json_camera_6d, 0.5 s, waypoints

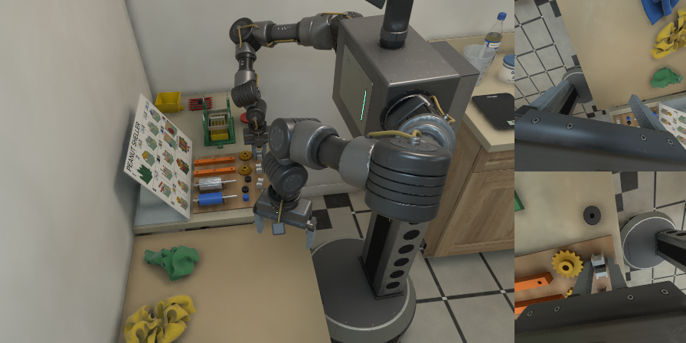R 9 -69 1554, 6 71 70, 99 -11 3, 27. L 63 147 909, 5 71 70, -92 -25 32, 110. Base. Camera 1059, -6 -71 -70
{"right": {"position": [0.009, -0.069, 1.554], "rotation": [-0.095, -0.697, 0.711, 0.994, -0.108, 0.028], "gripper": 0.027}, "left": {"position": [0.063, 0.147, 0.909], "rotation": [-0.399, 0.658, -0.638, -0.916, -0.248, 0.317], "gripper": 0.110}, "base": [0.000, 0.000, 0.000]}

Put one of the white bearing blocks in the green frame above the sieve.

{"right": {"position": [0.008, -0.078, 1.545], "rotation": [-0.097, -0.694, 0.713, 0.994, -0.106, 0.032], "gripper": 0.000}, "left": {"position": [0.063, 0.146, 0.910], "rotation": [-0.408, 0.658, -0.633, -0.911, -0.252, 0.326], "gripper": 0.110}, "base": [0.000, 0.000, 0.000]}
